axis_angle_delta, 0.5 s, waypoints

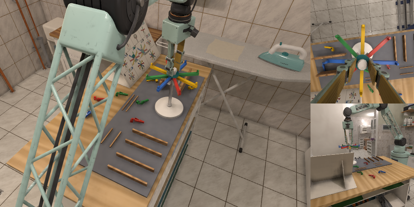R 893 -151 1125, 0 0 -100, -89 45 0, 42. Base. Camera 70 -247 1726, 68 15 -72, 24 -97 3

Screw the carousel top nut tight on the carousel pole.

position: 0.0 0.0 0.1; rotation: 0.00 0.00 1.00 45.5
base: 0.0 -0.1 0.0
